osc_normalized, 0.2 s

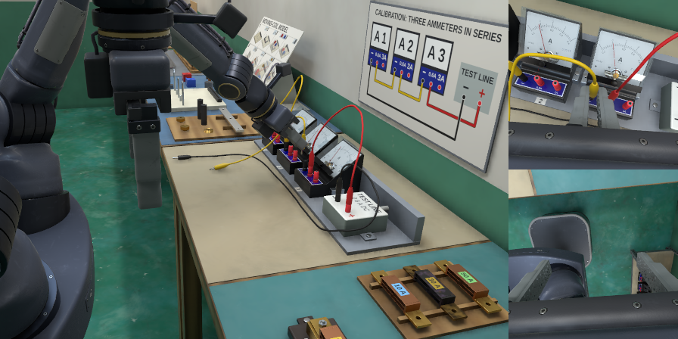R 259 -282 282, 0 0 -100, 0 -100 0, 110. L 621 184 110, 70 12 -70, 19 -98 2, 10. Base. Camera 234 -734 479, 27 87 -40, 96 -28 3

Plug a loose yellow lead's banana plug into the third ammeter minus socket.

[0.001, 0.002, 0.000, 0.000, 0.000, 0.000, -1.00, 0.043, -0.005, -0.033, 0.024, -0.039, -0.021, 1.00, 0.000, 0.000, 0.000]
